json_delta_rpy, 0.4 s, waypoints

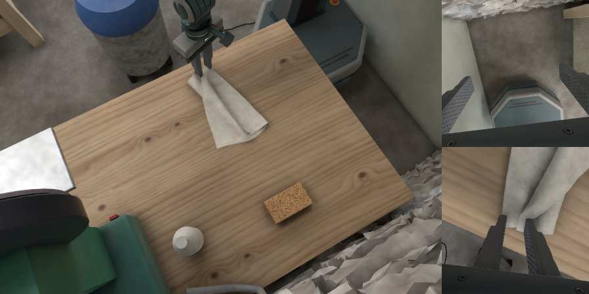R 212 -667 28, -1 0 -100, 32 -95 0, 27. L 673 -5 241, 0 0 -100, 0 -100 0, 128. Camera 649 -828 765, -26 12 -96, 47 88 -2

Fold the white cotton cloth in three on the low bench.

{"right": {"position": {"x": -2.6, "y": 8.5, "z": 17.9}, "rotation": {"roll": -0.4, "pitch": -0.1, "yaw": 0.0}, "grip": 0.22}, "left": {"position": {"x": 0.1, "y": 0.4, "z": -0.2}, "rotation": {"roll": -0.1, "pitch": 0.0, "yaw": 0.0}}}
